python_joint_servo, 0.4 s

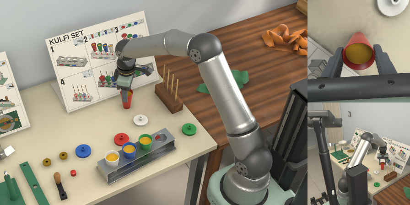R joints 80 37 10 88 -7 55 -28, 207 -549 71, 0 0 -100, 64 77 0, 49. Torso joints 457. Base. Camera 759 550 1299, -37 -59 -72, -87 49 4
arm.servo_j([1.390, 0.647, 0.167, 1.539, -0.125, 0.967, -0.487])
arm.gripper.move(0.049)
torso.move(0.457)
base.move(0.000, 0.000, 0.000)

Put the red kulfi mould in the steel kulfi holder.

arm.servo_j([1.390, 0.582, 0.170, 1.599, -0.115, 0.972, -0.484])
arm.gripper.move(0.038)
